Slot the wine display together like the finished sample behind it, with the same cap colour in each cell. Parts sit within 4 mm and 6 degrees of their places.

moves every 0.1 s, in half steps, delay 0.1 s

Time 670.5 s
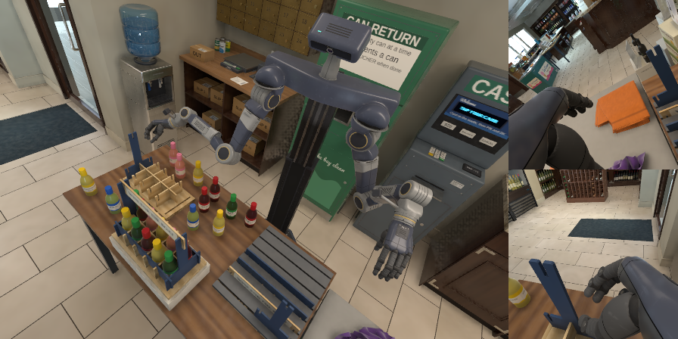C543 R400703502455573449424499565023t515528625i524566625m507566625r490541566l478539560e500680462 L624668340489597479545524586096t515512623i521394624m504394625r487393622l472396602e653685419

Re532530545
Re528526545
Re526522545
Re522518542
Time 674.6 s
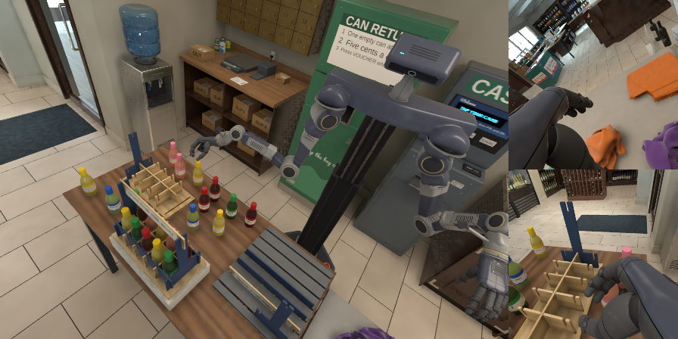C543 R460703479454573449424498565023t515528625i524566625m507566625r490541566l478539560e574692465 L683668316489597479545524586096t515512623i521394624m504394625r487393622l472396602e713685395

R518498462500486500500
R527498436500476500500
R532498419498470500500
R533498409498466500500
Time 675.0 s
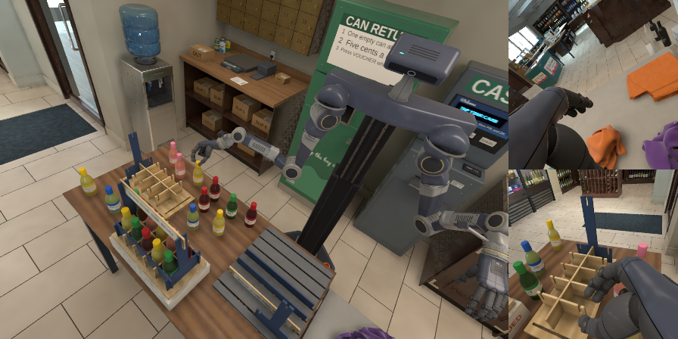C543 R464703467462573444416498554023t515528625i524566625m507566625r490541566l478539560e577692465 L683668316489597479545524586096t515512623i521394624m504394625r487393622l472396602e712685395

R534500405498464500500
R534500403498464500500
R536500403498464498500
R536498403498466500500
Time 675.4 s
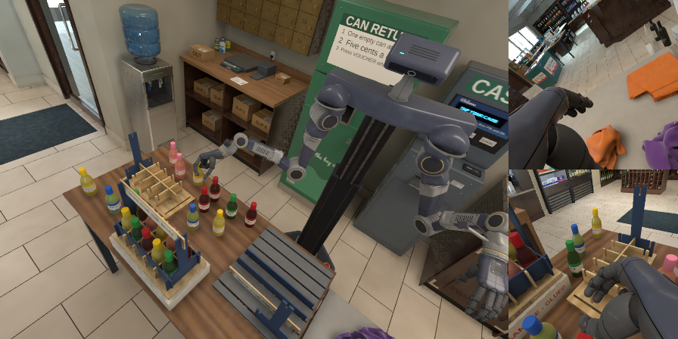C543 R473703445479573435405499530023t515528625i524566625m507566625r490541566l478539560e582693465 L683668316489597479545524586096t515512623i521394624m504394625r487393622l472396602e712685395

R538498403498466500500
R540498404500466500500
R542500404500468500500
R544500406498470500500
